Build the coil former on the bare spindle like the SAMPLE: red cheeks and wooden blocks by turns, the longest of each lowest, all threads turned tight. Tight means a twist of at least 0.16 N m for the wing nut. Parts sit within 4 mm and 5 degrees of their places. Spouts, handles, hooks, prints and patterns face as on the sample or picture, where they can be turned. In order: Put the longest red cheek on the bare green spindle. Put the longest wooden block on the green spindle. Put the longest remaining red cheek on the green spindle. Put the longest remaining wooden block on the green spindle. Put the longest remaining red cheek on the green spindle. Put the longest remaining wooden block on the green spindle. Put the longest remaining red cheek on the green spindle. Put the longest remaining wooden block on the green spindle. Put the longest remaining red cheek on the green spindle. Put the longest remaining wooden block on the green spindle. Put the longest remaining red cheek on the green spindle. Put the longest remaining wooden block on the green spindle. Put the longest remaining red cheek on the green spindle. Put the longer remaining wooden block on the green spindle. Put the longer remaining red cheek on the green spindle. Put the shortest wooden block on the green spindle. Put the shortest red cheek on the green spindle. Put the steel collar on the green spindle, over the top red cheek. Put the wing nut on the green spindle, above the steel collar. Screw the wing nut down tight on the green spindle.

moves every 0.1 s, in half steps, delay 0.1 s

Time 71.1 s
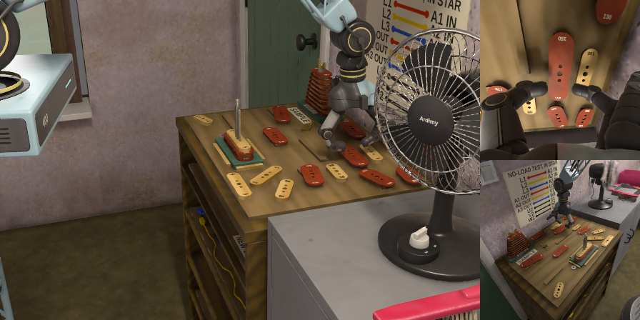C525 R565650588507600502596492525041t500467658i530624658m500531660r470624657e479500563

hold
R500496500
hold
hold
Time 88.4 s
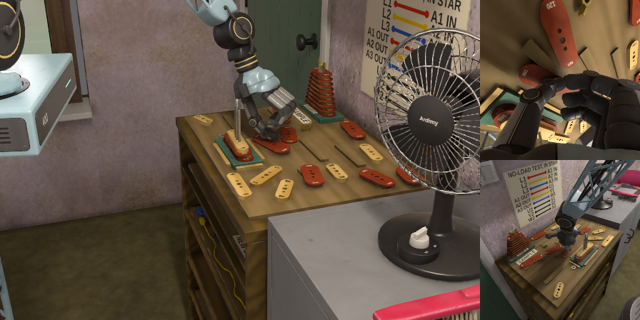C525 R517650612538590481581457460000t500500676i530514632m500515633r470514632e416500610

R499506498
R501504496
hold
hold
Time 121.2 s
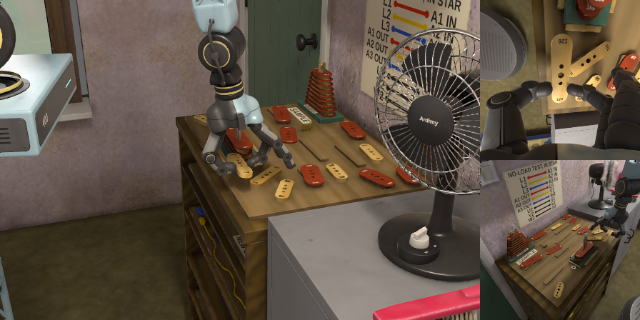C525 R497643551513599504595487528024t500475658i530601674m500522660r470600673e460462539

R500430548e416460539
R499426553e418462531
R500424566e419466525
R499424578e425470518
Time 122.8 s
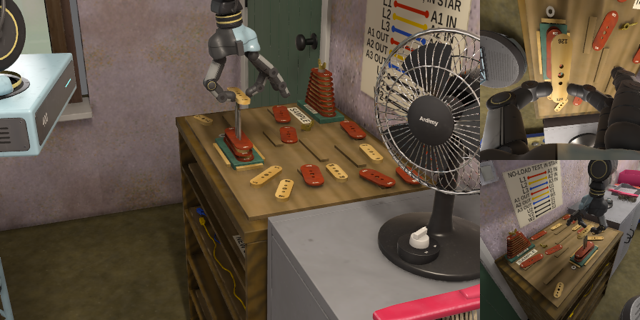C525 R497618593512599503595487528024t500475658i530601674m500522660r470600673e429454562

R497502497507500489500
R495506497509500488500
R497508497
R500512498
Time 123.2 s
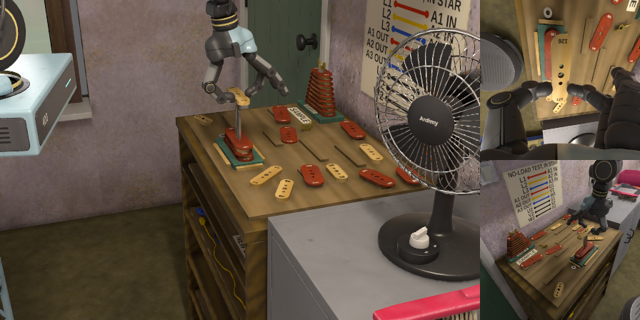C525 R496619593518598507594480528024t500475658i530601674m500522660r470600673e429453560

R500514500
R498512500
R500510500
R500512500
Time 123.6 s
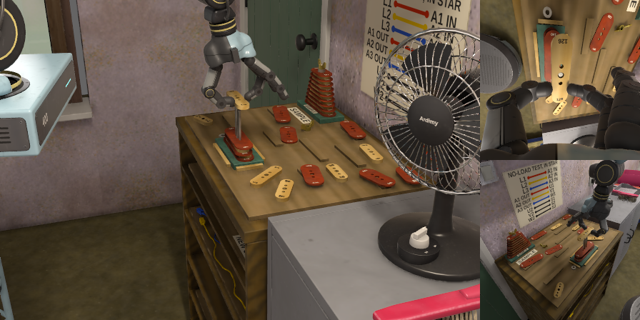C525 R496622593518598507594480528024t500475658i530601674m500522660r470600673e430454561

R500512500
R500512500
R500510500
R500512500
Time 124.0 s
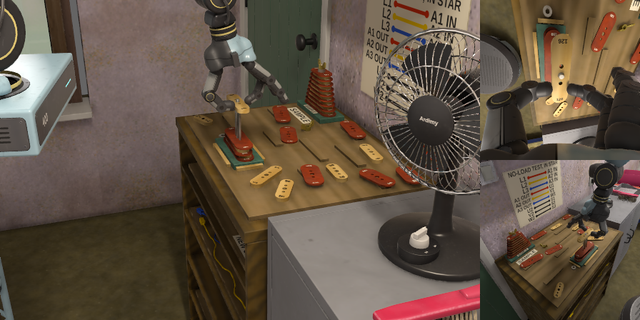C525 R496624593518598507594480528024t500475658i530601674m500522660r470600673e432455562

hold
hold
hold
hold
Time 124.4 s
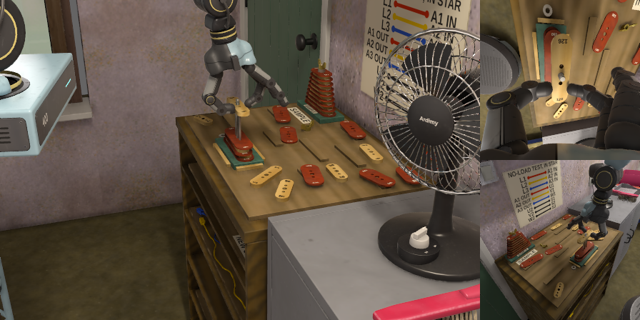C525 R496626593518598507594480528024t500475658i530601674m500522660r470600673e433456563

R500508498500498500500
R500518498
R500536498
R500548500
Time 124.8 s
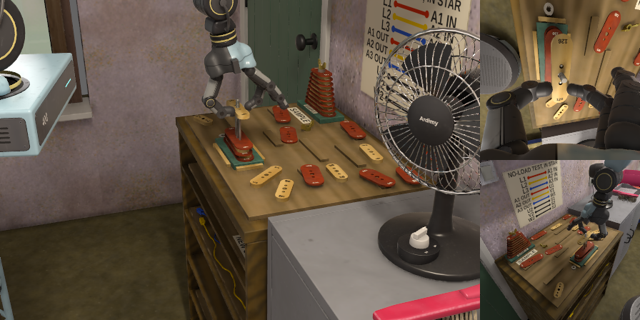C525 R497629593518598508594480528024t500475658i530601674m500522660r470600673e436458563

R500560500
R500560500
R500552500
R500540500
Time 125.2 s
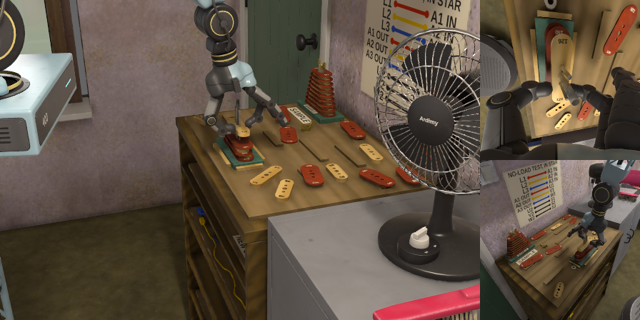C525 R496640593518598507594481528024t500475658i530601674m500522660r470600673e442464567

R500526500
R498516500
hold
R500502500
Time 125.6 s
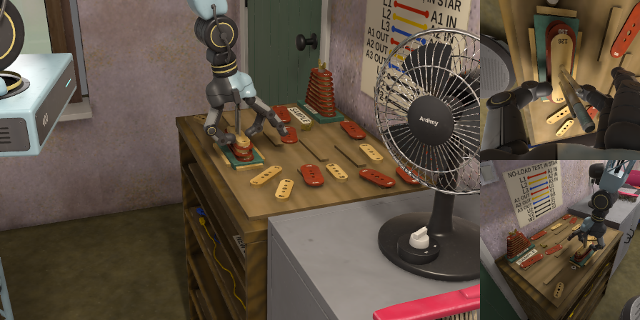C525 R496645593518598508594480528024t500475658i530601674m500522660r470600673e447468568

hold
hold
hold
Rt500498505i500498501m500502505r500498501
Rt500477518i500495502m500525518r500495503
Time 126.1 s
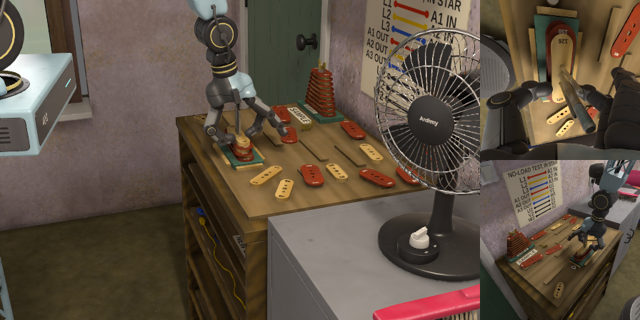C525 R496645593518598508594480528024t500475658i530601674m500522660r470600673e447468568

Rt500451522i500492504m500553521r500492504
Rt500439517i500492503m500561511r500492504
Rt500439511
Rt500444505i500497501
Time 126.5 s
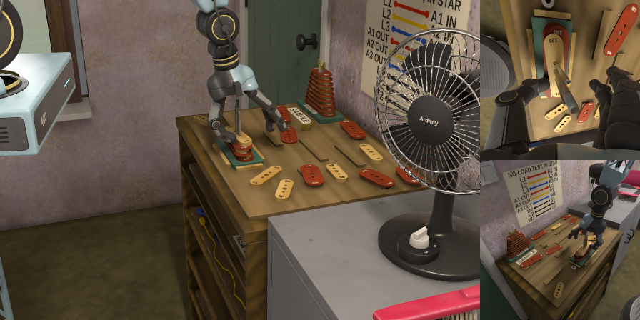C525 R497640593518598508594480528089t500466675i530592677m500578681r470593677e445466567

Rt500457495m500507499
Rt500486495m500503499
R495490497t500496497i500497500m500499499r500498500
R500490500t500504498i500494500m500494499r500494500
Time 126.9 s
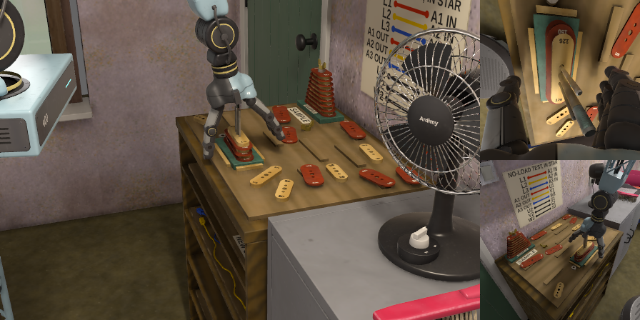C525 R496645593518598507594481528152t500411677i530591678m500590678r470591678e447469569

R501486504t500508499i500491500m500491500r500492500
R500472510t500510500i500490500m500490500r500490500
R495462521500502500500t500509500i500490500m500490500r500490500
R494458542500504502500t500507500i500490500m500490500r500490500
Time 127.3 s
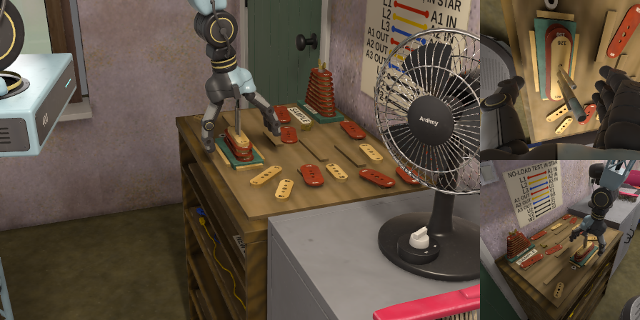C525 R496640595518598508594480528132t500422676i530577678m500577678r470578678e443466568

R494460556497504503500t500506500i500490500m500490500r500490500
R497466569497506503500t500505500i500489500m500489500r500489500
R497474578497506503500t500506500i500489500m500489500r500489500
R502486583499506504500t500507499i500489500m500489500r500489500
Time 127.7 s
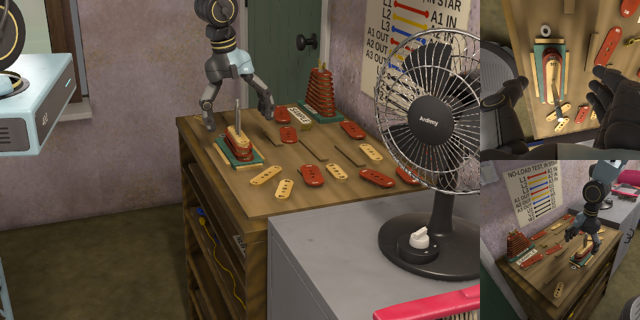C525 R495634606516598506595483525115t500427677i530566678m500566678r470567678e434464574

R508494584499508506500t500508499i500489500m500489500r500489500
R513504582499508506500t500508499i500488500m500488500r500489500
R517508581499508506500t500509500i500488500m500488500r500489500
R522514578499508504500t500509500i500488500m500488500r500488500
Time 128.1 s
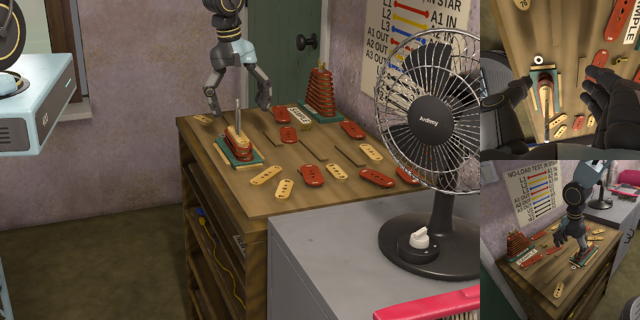C525 R497633623513599504597487520093t500436676i530552678m500552678r470554678e429470583

R529518575499508504500t500510500i500488500m500488500r500488500
R535520575499506504500t500510500i500489500m500489500r500488500
R540522572501506504500t500510500i500495500m500495500r500495500e519562540
R543522568501508504500t500511500i500496500m500496500r500495500
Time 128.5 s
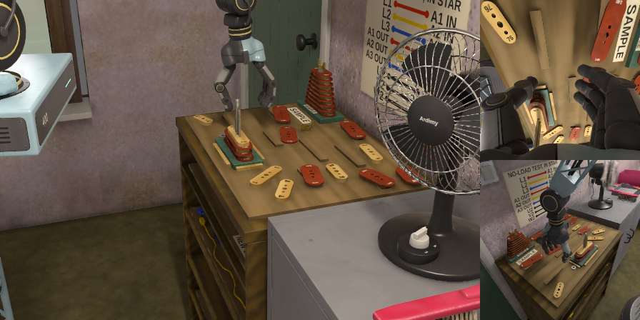C525 R503637639509600501598491515069t500446676i530539678m500539678r470540678e430481593

R546522565500508506500t500511500
R552522563501506504500t500507500i500499500m500499500r500499500
R556522557501506504500t500507499i500495499m500495499r500495499
R555520553501506504500t500501500i500499500m500499500r500499500
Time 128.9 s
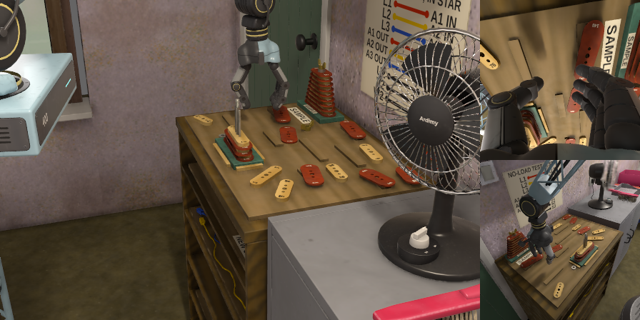C525 R512642652505600500599495510057t500457676i530537678m500536678r470537678e436495600

R556518549501506504500t500503500
R550518539501506502500t500506500i500498500m500499500r500498500
R542514531501504502500t500514498i500494499m500494499r500493499
R528508519t500502500i500501500m500501500r500501500
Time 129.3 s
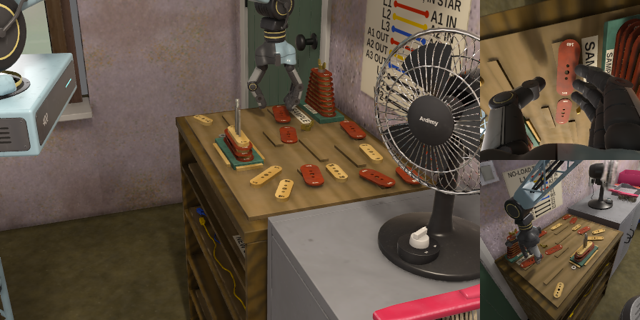C525 R524646662502600500600498505047t500463675i530533678m500533678r470533678e446513603

R517504513502502500500
R507502504
hold
R500500498
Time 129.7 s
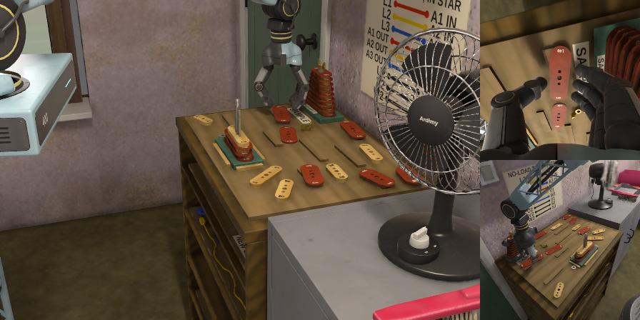C525 R526646664501600500600499504049t500463676i530535678m500535678r470536678e448516603

Rm500501500
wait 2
R500508500
R500518500498500500500
R500528500
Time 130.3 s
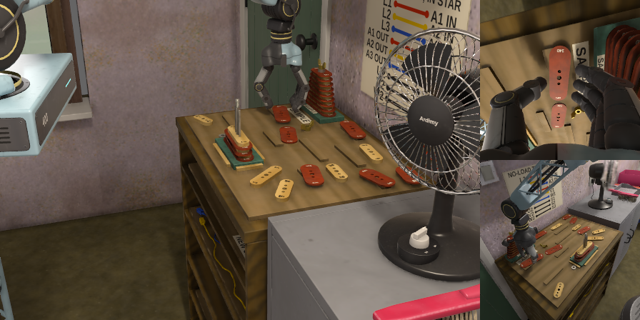C525 R526647664502600500600498504050t500462676i530536678m500536678r470536678e448516603

R500530500
R500522498
R500514498
R500506500
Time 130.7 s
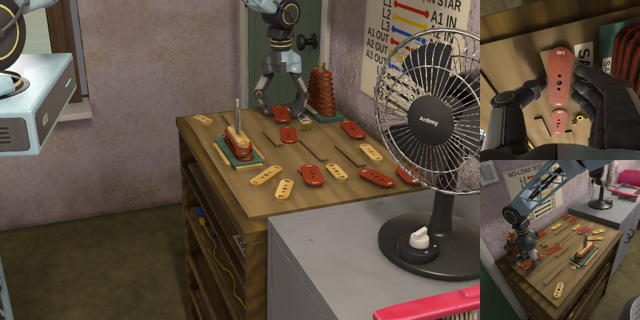C525 R526652664502600499600498504050t500462676i530536678m500536678r470536678e448520604

hold
hold
Rt500503500i500497500m500497500r500496500
Rt500504500i500495500m500493500r500495500
Rm500495500r500495500
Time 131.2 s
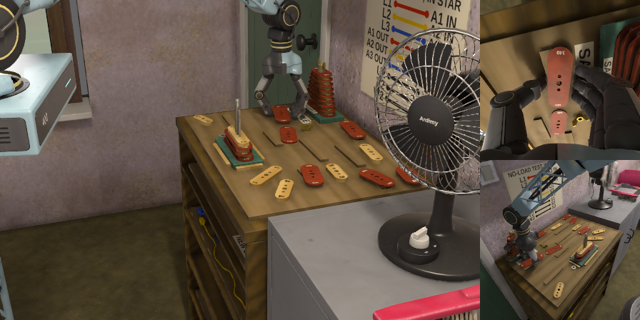C525 R526653664501600499600499505049t500463676i530534678m500535678r470534678e449521604

Rt500504500i500495500m500495500r500495500
Rt500505500i500495500m500495500r500495500
Rr500495500
Rt500501500i500501500m500501500r500499500
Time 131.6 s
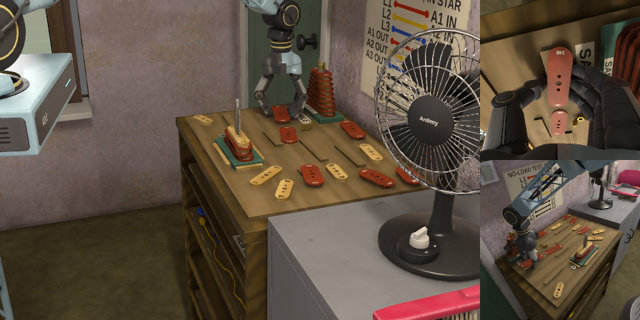C525 R526653664501600499600499505042t500464676i530529678m500529678r470529678e449521604

Rt500504499i500500499m500500499
Rt500507498i500498499m500498499r500498499
Rt500509498i500496499m500496499r500497499
hold
Rr500497499
hold
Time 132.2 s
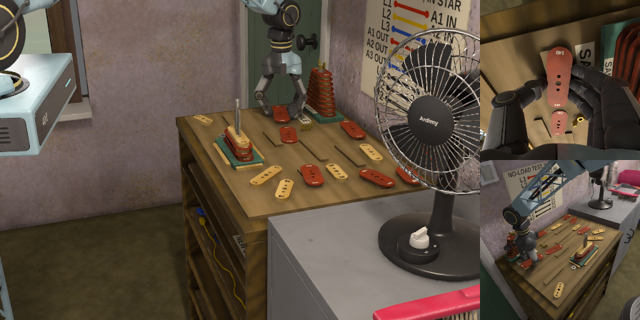C525 R526653664501600500600499505040t500465675i530528677m500528678r470528678e449521604

hold
R500492500
R500476498
R495450488500498498500
R488430472500496500500
R479418453500494500500e470408478
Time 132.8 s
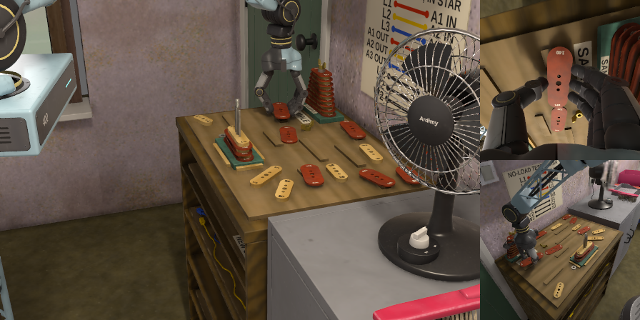C525 R526649663502600500600498505040t500465675i530528678m500528678r470528678e448516603

R470418437500494500500e466398471
R463422427500492500500e464394462
R460428420500490502500e468400457
R459434416498490501500e469406453
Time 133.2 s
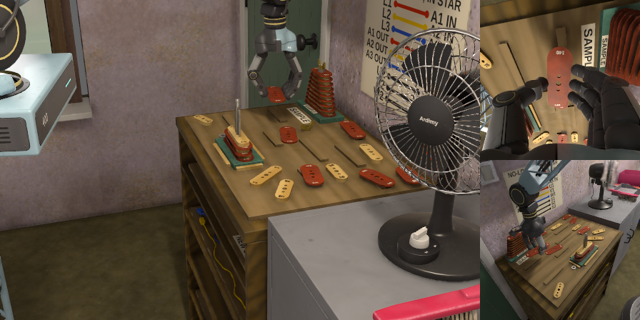C525 R520632652502600501600498509040t500465675i530528678m500528678r470528678e441496597

R460438414498490501500e469410449
R458442411498490501500
R459446409498490501500
R455452408498490501500
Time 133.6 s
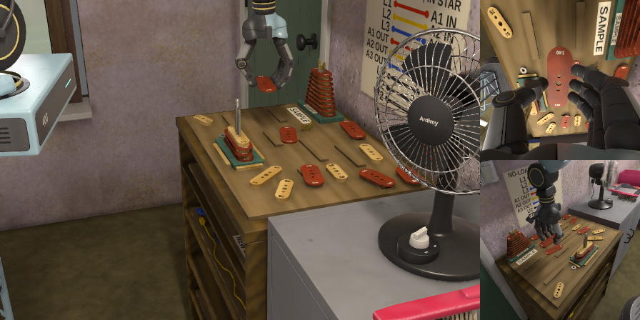C525 R511618632502600501598498517040t500465675i530528678m500528678r470528678e433472583

R454460406498488501500
R452472403497488503500
R454488402497488503500
R460508412498490501500
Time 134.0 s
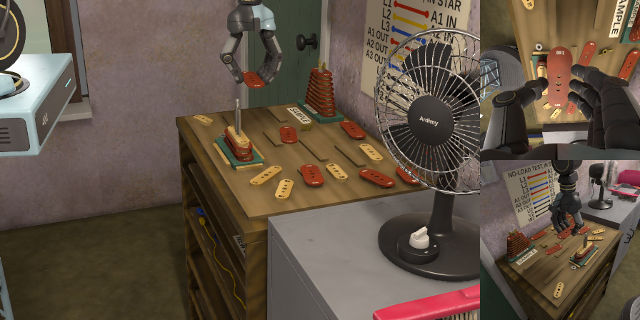C525 R502611613501600500597499525040t500465675i530528678m500528678r470528678e428459570

R467524426498492501500
R477528451
R486524474500498502500
R495514488
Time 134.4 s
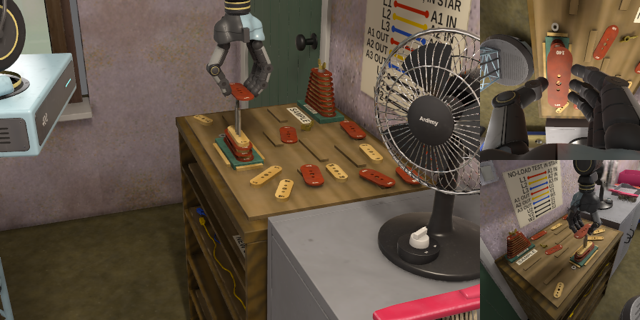C525 R496614600501600500595499530040t500465675i530528678m500528678r470528678e429456566

hold
hold
hold
hold
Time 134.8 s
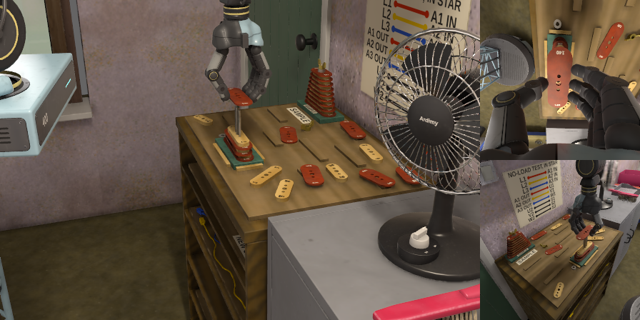C525 R495616599500600500595500530040t500465675i530528678m500528678r470528678e430456565

R500502500
R498506500
R498510500
R500512500
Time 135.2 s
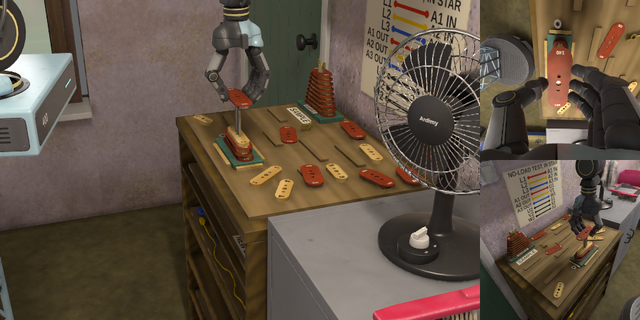C525 R495617599500600500595500530040t500465675i530528678m500528678r470528678e430457566

R500512500500498498500
R500512500e500506510
R498512500500500500500
R500512500
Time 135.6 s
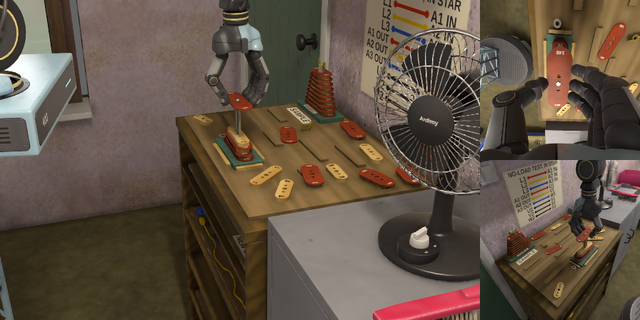C525 R495619599501600500595499531040t500465675i530528678m500528678r470528678e431458567

R500512498
R500510498
R500510500
R500510500
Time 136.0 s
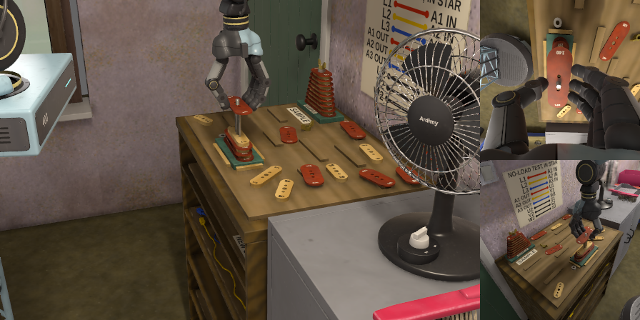C525 R495622599501600500595499530040t500465675i530528678m500528678r470528678e432459568

R500508500
hold
hold
R500510500
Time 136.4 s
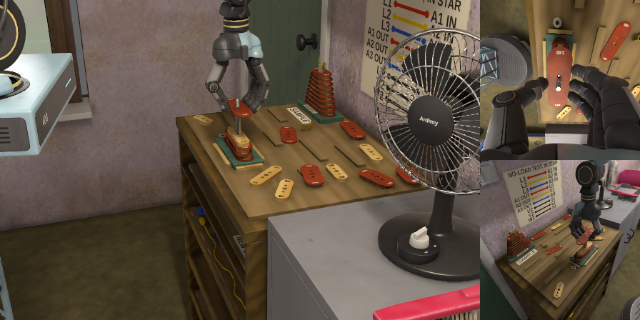C525 R495623599501600500595499530040t500465675i530528678m500528678r470528678e433460569

R498524500
R500546498
R500560498
R500562498
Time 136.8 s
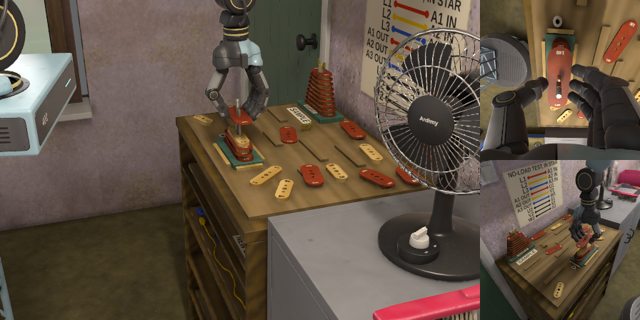C525 R495630599501600500595499530040t500465675i530528678m500528678r470528678e435463571

R500554502
R500538500
R500522500
R500510500
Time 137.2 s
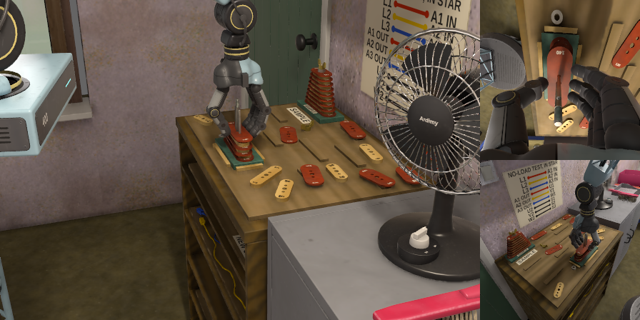C525 R495640599501600500595499530040t500465675i530528678m500528678r470528678e442470575

hold
hold
hold
Rt500498503i500509503m500506503r500510503
Rt500476507i500543505m500520505r500542504
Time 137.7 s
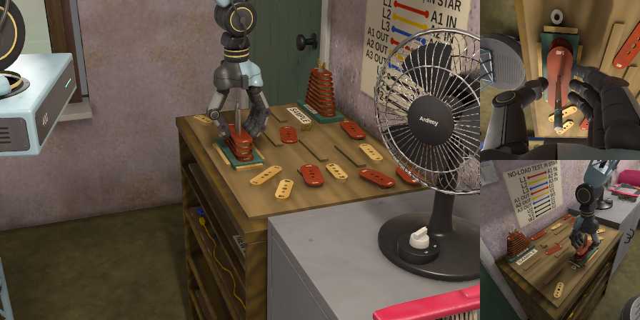C525 R495641599501600500595499530040t500465676i530528678m500528678r470528678e442470575

Rt500455504i500577492m500542504r500577491
Rt500448498i500581477m500555498r500581478
Rt500461494m500542495
Rt500481495r500524484
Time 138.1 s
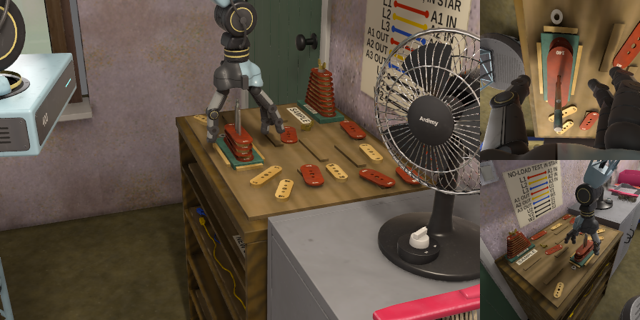C525 R495641599501600500595499530132t500422681i530608669m500577682r470609669e442470575

Rt500491497i500509493r500509492
Rt500494498i500505496m500503499
Rt500498499m500499500
R500494498t500504499m500495500
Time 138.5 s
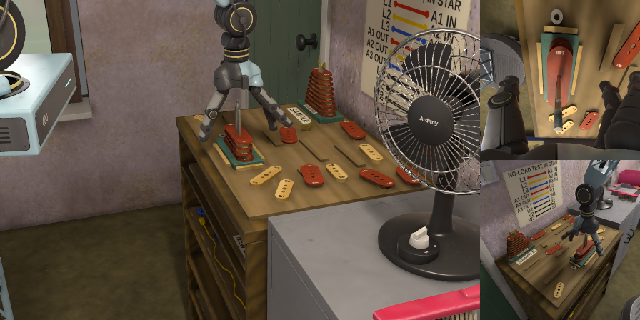C525 R495641599501600500595499530152t500407676i530624657m500590678r470620661e442470575

R500490498t500509500m500491500
R501482494500504498500t500510499m500490499
R502476490500506498500t500510499m500490499
R504472483500512498500t500509500m500490500
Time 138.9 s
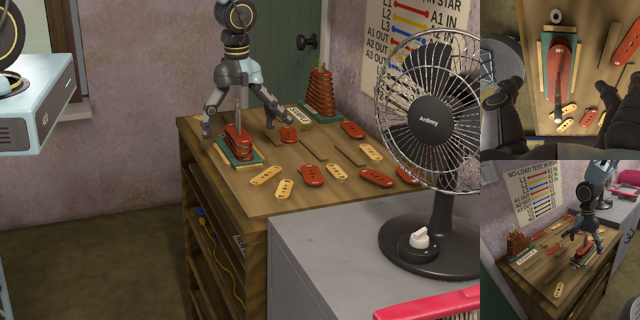C525 R496637598502600500596498528135t500419676i530624657m500577678r470620661e440468573

R508472477500516498500t500507500m500490500
R511474472500520498500t500507500m500489500
R512478470500522498500t500507499m500489500
R512482468500522498500t500507499m500489500
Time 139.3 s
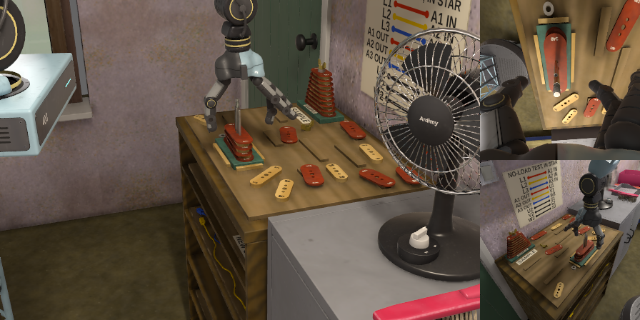C525 R497633594503600500598497517116t500427676i530624657m500566678r470620661e438465571

R513486466500522498500t500507499m500489500
R513490466499522496500t500508500m500488500
R512494468499524496500t500509500m500488499
R512496470499524496500t500509500m500488494
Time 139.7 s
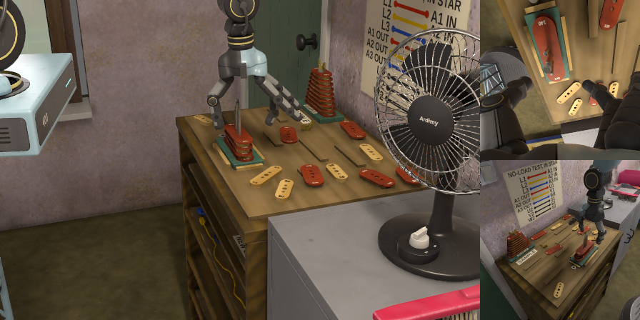C525 R500630586506600500600494499091t500436676i530624657m500550678r470620661e437462569

R512500468499524498500t500509500m500489489
R515502467500522498500t500509500m500489485e499504506
R512506468500522498500t500509500m500490488e500506506
R512508468499522496500t500510498m500490493e503506505
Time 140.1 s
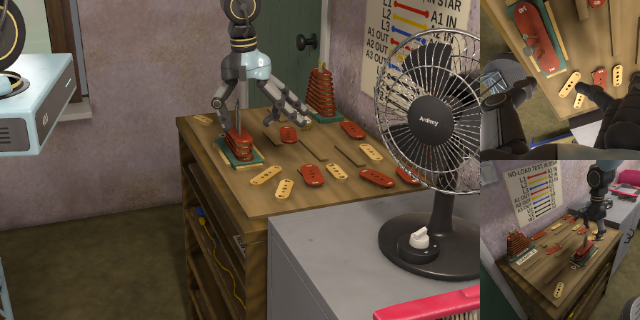C525 R503630580507600499599493484069t500445676i530624657m500536665r470620661e437462569

R512512468499524496500t500511492m500497497
R512518468499524498500t500511487m500497499
R512522468499522498500t500511484m500498500
R512528468499522498500t500510489
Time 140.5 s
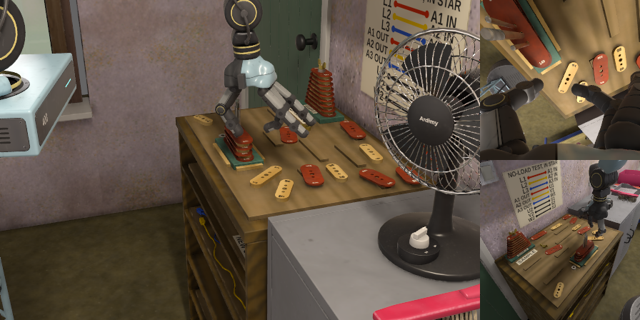C525 R505633574509600497594491468048t500459667i530624657m500530660r470620661e438464570

R512534468499522496500t500508495m500499500
R512542468499522496500t500501504i500498502m500492497r500504497
R513546472499520498500t500495504i500501500m500499500r500505495
R511546474499520498500t500498499
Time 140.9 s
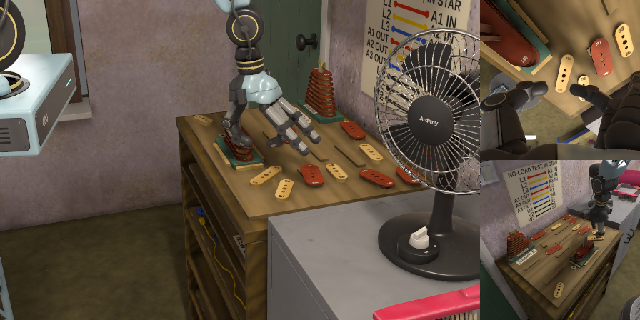C525 R508642567510599494587488452037t500465661i530624657m500525659r470622659e445471572

R510540478499516498500t500502497
R506530483499512498500
R505522487499508498500t500503499m500501500
R502518490500506500500t500503499
